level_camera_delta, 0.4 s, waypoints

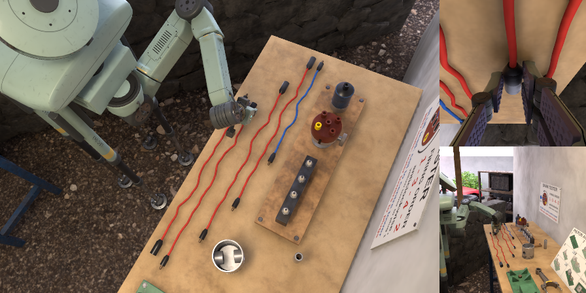R -22 1118 598, 27 82 50, -87 -1 49, 21. Camera 1145, -10 92 38, 99 11 0

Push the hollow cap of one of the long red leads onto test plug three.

R501494499497500498490
